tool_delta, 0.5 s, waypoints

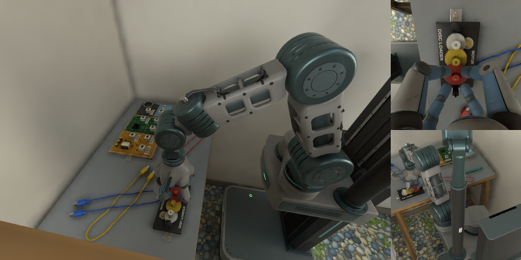R -46 537 305, 0 100 0, -58 0 81, 34, tips 0 -27 157, 26 0 157, 0 26 157, -26 0 157. Base. Camera 596, 2 67 74, 100 -3 0

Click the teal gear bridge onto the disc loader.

R441547454480505511508t500496500i504500500m500504500r496500500 B500500500
